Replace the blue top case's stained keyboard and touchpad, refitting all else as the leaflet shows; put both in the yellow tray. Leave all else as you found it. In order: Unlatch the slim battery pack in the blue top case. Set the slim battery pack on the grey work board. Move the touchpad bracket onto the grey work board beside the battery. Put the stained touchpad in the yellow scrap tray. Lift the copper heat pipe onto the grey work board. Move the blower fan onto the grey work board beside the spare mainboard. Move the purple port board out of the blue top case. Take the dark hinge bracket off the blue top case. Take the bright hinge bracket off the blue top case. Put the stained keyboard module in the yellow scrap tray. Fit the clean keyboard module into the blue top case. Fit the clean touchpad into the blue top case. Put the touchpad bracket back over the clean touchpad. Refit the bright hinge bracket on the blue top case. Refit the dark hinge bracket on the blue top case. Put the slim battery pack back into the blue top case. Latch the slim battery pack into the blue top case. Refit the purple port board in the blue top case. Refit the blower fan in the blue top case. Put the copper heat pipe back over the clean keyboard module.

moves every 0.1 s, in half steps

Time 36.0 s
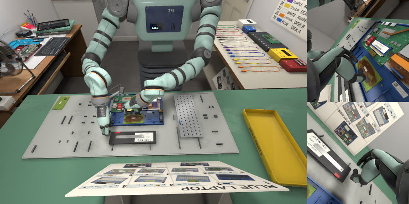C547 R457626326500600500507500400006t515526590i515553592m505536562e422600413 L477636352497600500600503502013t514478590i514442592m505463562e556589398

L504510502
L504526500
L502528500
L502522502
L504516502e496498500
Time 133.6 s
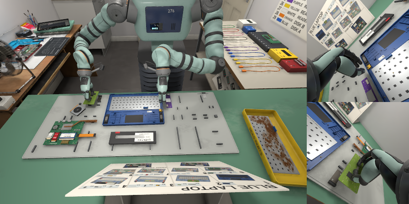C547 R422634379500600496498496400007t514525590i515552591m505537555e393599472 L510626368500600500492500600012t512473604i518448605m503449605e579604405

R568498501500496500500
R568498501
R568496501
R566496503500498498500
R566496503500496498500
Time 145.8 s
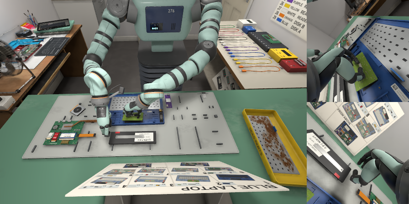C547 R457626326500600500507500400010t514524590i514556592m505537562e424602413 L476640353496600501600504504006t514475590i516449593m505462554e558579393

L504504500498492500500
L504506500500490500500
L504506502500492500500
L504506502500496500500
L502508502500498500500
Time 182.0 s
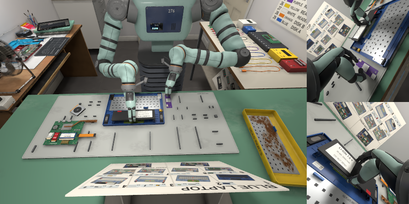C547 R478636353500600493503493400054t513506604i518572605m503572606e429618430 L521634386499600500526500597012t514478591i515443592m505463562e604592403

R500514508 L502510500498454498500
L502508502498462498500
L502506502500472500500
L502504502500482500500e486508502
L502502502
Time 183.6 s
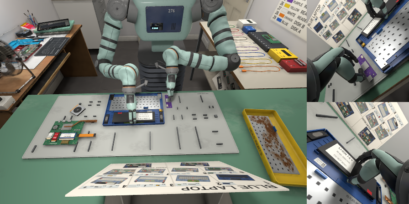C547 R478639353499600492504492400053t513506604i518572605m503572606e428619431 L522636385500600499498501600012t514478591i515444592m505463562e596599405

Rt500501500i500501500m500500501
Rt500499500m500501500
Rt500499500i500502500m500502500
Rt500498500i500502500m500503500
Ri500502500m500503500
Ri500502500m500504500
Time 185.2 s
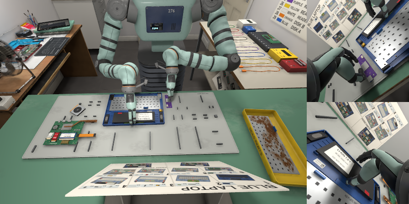C547 R478637353499600494504494400063t513503604i518576605m504581606e429619431 L522636385500600499498501600012t514478591i515444592m505463562e596599405

R500486506510502500500m500496499
R500488504510500498500m500496499
R500490504508500500500
Rm500499500
hold
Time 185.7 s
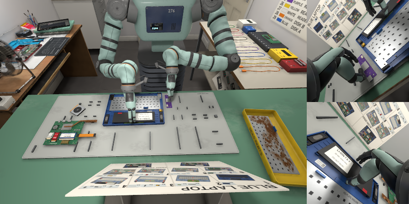C547 R478636353499600500503500400061t513503604i518576605m504576605e431618429 L522636385500600499498501600012t514478591i515444592m505463562e596599405

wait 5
Rt500507500i500495500m500494500
Rt500512500i500489500m500489500
R500498500t500513500i500488500m500488500
R500500500t500501500i500499500m500499500
Rt500505500i500498500m500499500
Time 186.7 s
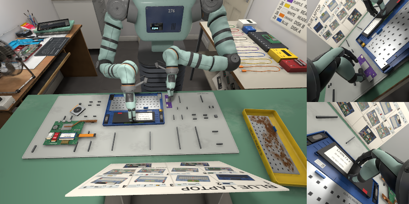C547 R478636353499600500503500400041t513513604i518567605m504567605e431618429 L522636385500600499498501600012t514478591i515444592m505463562e596599405

R500500502t499500500i500497500m500497500
Rt500504500i500495500m500495500
R502500502t500501500i500499500m500499500
R502500502t500506499i500497499m500499499
R500502502t500501500i500498500m500498500
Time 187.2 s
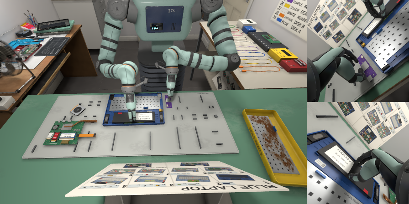C547 R478637353499600500503500400032t513517604i518562605m504563605e431618429 L522636385500600499498501600012t514478591i515444592m505463562e596599405

R500502502t500501500m500498500
R500502502t500505500i500496500m500497500
R502504502t500501500i500499500m500499500
R502506504500500498500t500499500i499500500
R500510504i500501500
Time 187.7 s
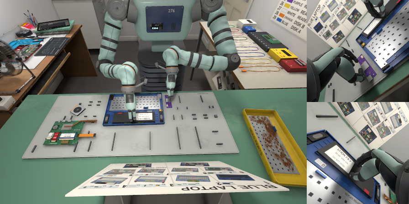C547 R478638353500600500503500400028t512520604i517561605m504561605e431618429 L522636385500600499498501600012t514478591i515444592m505463562e596599405

R500512502
Rt500497501
R500512502m500501500
Rt500496501
hold
R500504504m499501501
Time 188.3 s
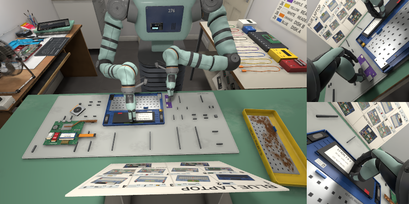C547 R478638353501600500503500400029t513519604i518561605m504561605e431618429 L522636385500600499498501600012t514478591i515444592m505463562e596599405

R500498504t500495501
R500490504i500501501
R500482504
R500484502t500501500
Ri500499500m501500500
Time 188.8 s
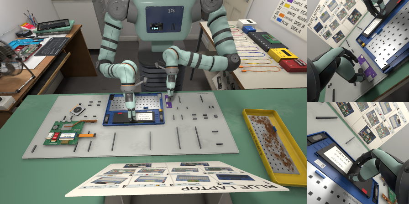C547 R478636353500600500503500400034t512515605i518562606m503562606e431618429 L522636385500600499498501600012t514478591i515444592m505463562e596599405

R502496502t500502499i500499499
hold
Rt500501500
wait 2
R500482502 L500496518
R500468502 L499496534
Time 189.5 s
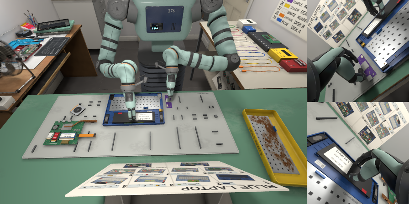C547 R478634353500600500503500400031t513517605i518561605m504562606e431618428 L522636387500600500498500600012t514478591i515444592m505463562e596600406

R502464502 L499498536
R500468502 L499498532
R500482502 L500498520
hold
hold
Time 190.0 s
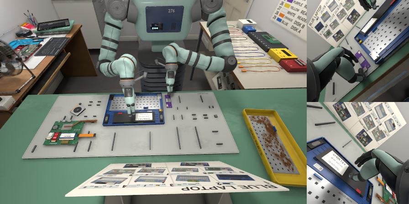C547 R478629353500600500503500400031t513517605i518561605m504562606e432617426 L522636393500600499498501600012t514478591i515444592m505463562e595603408

R500496502
hold
hold
hold
L500512504500496500500
L500528506500494500500
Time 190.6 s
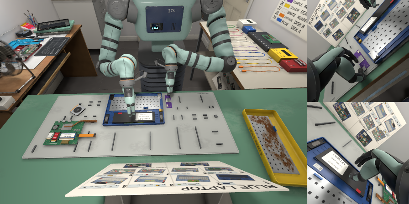C547 R478629353500600500503500400031t513517605i518561605m504562606e432617426 L521638393500600500497500600012t514478591i515444592m505463562e594604409

L500530504500496500500
L502524502
L502516504
L500510502
L500504502e500494494
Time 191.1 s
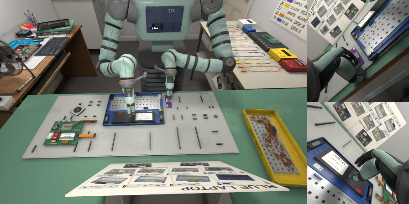C547 R478629353500600500503500400031t513517605i518561605m504562606e432617426 L521645393500600500495500600012t514478591i515444592m505463562e595606410

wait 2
Li499500500
Lt500498500i500503500
Lt500496500i500505500
Lt500496500
Lt500496500i501505500
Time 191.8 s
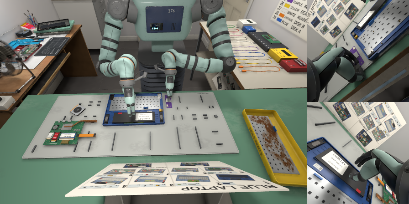C547 R478629353500600500503500400031t513517605i518561605m504562606e432617426 L522645393500600500495500600007t514475591i515447592m505463562e595605410

Li501505500
Li501505500
Lt500503500i500501500
Lt500500498i500502498
Lt500496497i500504497m500500497
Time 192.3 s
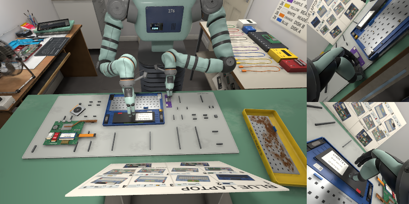C547 R478629353500600500503500400031t513517605i518561605m504562606e432618426 L522645393500600500495500600004t514474590i515452591m505463562e595605410

Li501505497
hold
Lt501495498i501506498m500500497
hold
Lt501494498m500500497
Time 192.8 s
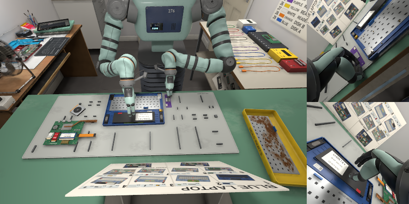C547 R478629353500600500503500400031t513517605i518561605m504562606e432617426 L521645393500600500495500600003t515474590i516452591m505463557e595605410

Lm500500497
R498498502t500498500i500503501m500502500
R484498504500496500500t500492500i500508501m500508500 L500496502
R464498507500490500500t500487500i500513500m500513500 L500492502m500499498
R438502513500482500500t500485500i500514500m500514500e432484527 L500488502
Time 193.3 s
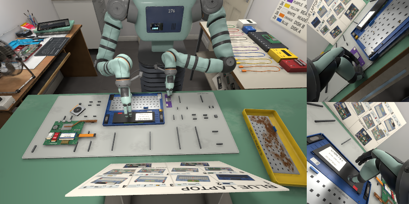C547 R472629354500600500509500400050t513509605i518571606m504571606e429617428 L522644393500600500495500600003t515473590i515452592m505463554e595605410

R416504519500472500500m500509499e411476542 L500484502
R400504520498462500500e407468554 L498476502
R392504520500454500500e413462559 L492466502
R394504520500450500500m500501500e425460553 L466464503
R398504520500448500500e441460545 L440466503500502500500
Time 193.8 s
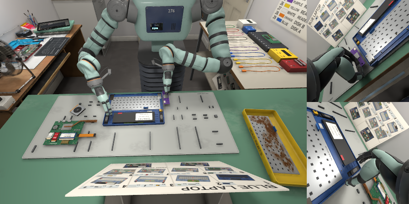C547 R444631360500600500548500412065t512500605i518578606m504578605e405608442 L516637393500600500495500600003t515473590i515452592m505462553e590606409

R396506520500448500500e453464533 L428482503
R396504518500450500500e466468521 L432498503498502500500
R396504520500452500500e474470510 L456514503498502500500
R398502520500454500500e478470500 L482520502
R412502518500462502500e484476494 L498514504500502502500
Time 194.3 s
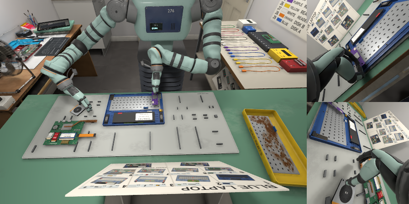C547 R418633364502600499579498439065t512500605i518578606m504578605e395599449 L503639393501600499497501600003t515473590i515452592m505462553e576606408

R428502515500472502500
R448500511500482502500 L502498502
R464500509500490502500
R482498506
hold
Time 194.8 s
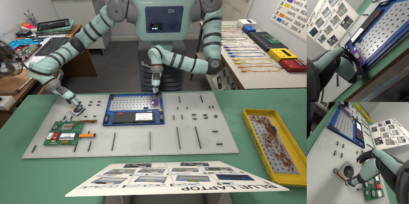C547 R404634367501600499588499452065t512500605i518578606m504578605e393595447 L503639394500600499497501600003t515473590i515452592m505462553e576606407

hold
hold
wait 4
R504496502 L504496502
hold
hold
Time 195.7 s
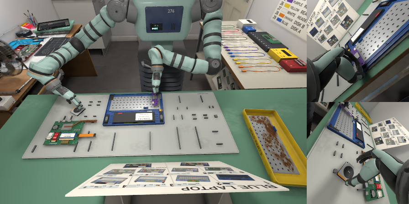C547 R404634367501600499588499452065t512500605i518578606m504578605e393595447 L504639394500600499497501600003t515473590i515452592m505462553e577606407

hold
L502504500
L502512498
L502512498
L502506500
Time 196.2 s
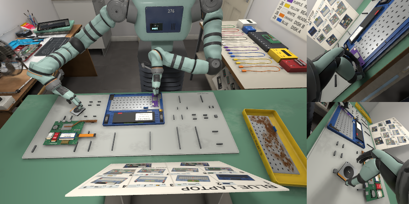C547 R404634367501600499588499452065t512500605i518578606m504578605e393595447 L504642393500600499497501600003t515473590i515452592m505462553e577606407

L502502502t500494498i501506496
hold
hold
L498496504500498500500
L496496504
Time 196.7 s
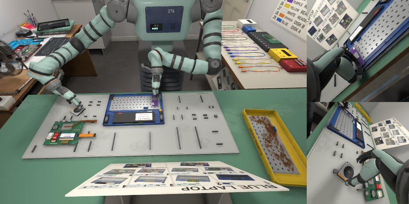C547 R404634367501600499588499452065t512500605i518578606m504578605e393595447 L503642393500600500497500600003t514473590i515452591m505462553e577606407

L498496502502498500500
hold
L504498502500500500500
L506498502
hold
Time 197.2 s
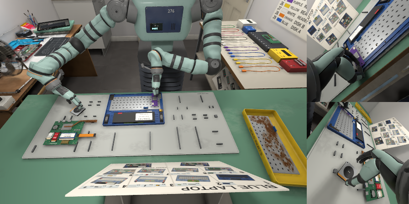C547 R404634367501600499588499452065t512500605i518578606m504578605e393595447 L503642393500600500496500600003t514473590i515452591m505462553e577607408

L504498504
L502498506
hold
L498496504
hold
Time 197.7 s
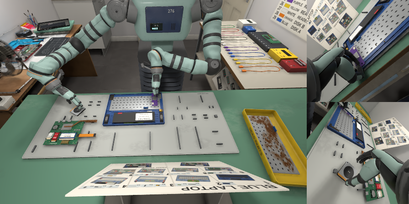C547 R404634367501600499588499452065t512500605i518578606m504578605e393595447 L503642394500600500496500600003t514473590i515452591m505462553e576607408

L498498500
hold
L502498500
L504498502
hold
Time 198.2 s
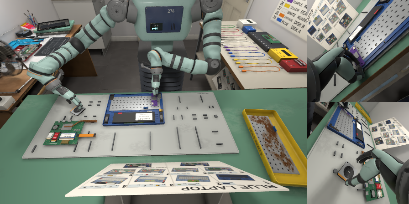C547 R404634367501600499588499452065t512500605i518578606m504578605e393595447 L503642394500600500496500600003t514473590i515452591m505462553e576607408

hold
hold
L502494502
L502490502
L502486502
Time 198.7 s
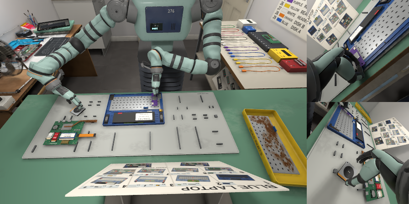C547 R404634367501600499588499452065t512500605i518578606m504578605e393595447 L503641394500600500496500600003t514473590i515452591m505462553e576607408

L502484502e498492494
L502488502
hold
hold
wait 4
L502504500
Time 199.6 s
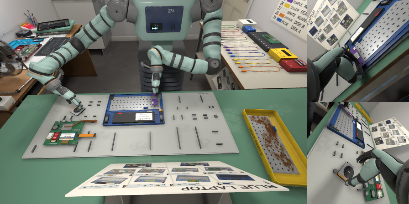C547 R404634367501600499588499452065t512500605i518578606m504578605e393595447 L503640394500600500496500600003t514473590i515452591m505462553e576606407

L502508500
L502508500
L502506500
hold
L502498502
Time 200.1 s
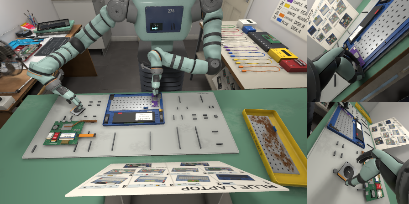C547 R404634367501600499588499452065t512500605i518578606m504578605e393595447 L503642393500600500496500600003t514473590i515452591m505462553e576606407

hold
hold
Lt500497499i500503499
Lt500501500i500501500
Li500499500
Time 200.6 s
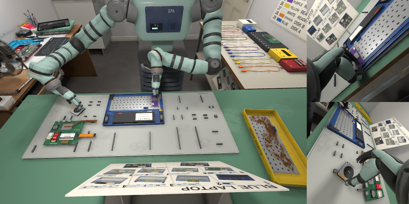C547 R404634367501600499588499452065t512500605i518578606m504578605e393595447 L503642393500600500496500600004t514474591i515452592m505462553e576606407

Lt500502500i500498500
Lt500502500i500497500
Lt500503500i500497500
Lt500504500i499493500m500501503
Lt500502500m500501506
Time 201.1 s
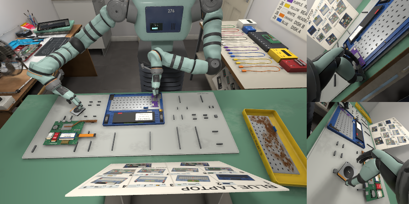C547 R404634367501600499588499452065t512500605i518578606m504578605e393595447 L503642393500600500496500600011t514478590i515446592m505463555e576606407

Lm500501506
Lm500500505
Lm500500504
hold
hold
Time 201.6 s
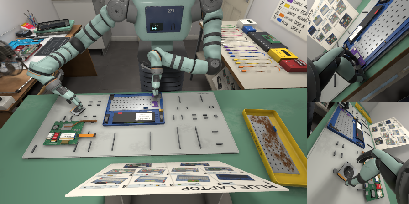C547 R404634367501600499588499452065t512500605i518578606m504578605e393595447 L503642393500600500496500600012t514478591i514443592m505464562e576606407

L502488502
L502480502
L502474502
L502472504
L500480502
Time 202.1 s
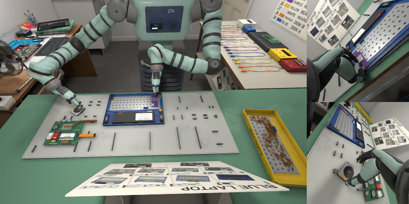C547 R404634367501600499588499452065t512500605i518578606m504578605e393595447 L503637393500600500496500600012t514478591i514443592m505464562e576606408

hold
L502496502
hold
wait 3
R502512504 L502488502
R500526504 L502476502
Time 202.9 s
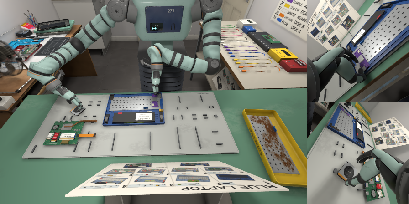C547 R404635367501600499588499452065t512500605i518578606m504578605e394596447 L503636393500600500496500600012t514478590i514443592m505464562e575607408

R500528502 L502470502
R502522502 L502468502e490496496
R502516502 L502472502e492488490
R502510502 L500478502e494484488
R502502502 L500486502e496488490
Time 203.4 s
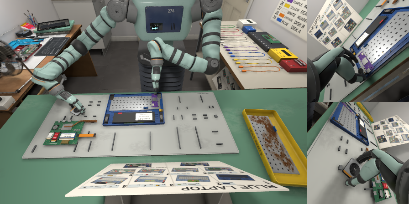C547 R404641367501600499588499452065t513500605i518578606m504578605e396599447 L503629393500600500496500600012t514478590i514443592m505464562e574605406

Ri500502500
Rt500505500i500499500m500498500 L502496502
Rt501509500i500495500m500497500
Rt501511500i500493500m500496500
R502500502m500495500
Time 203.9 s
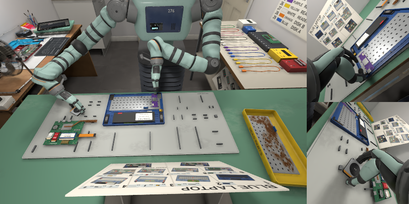C547 R404641367501600499588499452059t512503605i518574606m504576605e396599447 L503629393500600500496500600012t514478590i514443592m505464562e574604406

Rt501509500i500497500m500495500
Ri500497500
Rt500506500i500499500
Ri500498500m500497500
Rt500506500
hold
L504496500
R502498502 L516496492
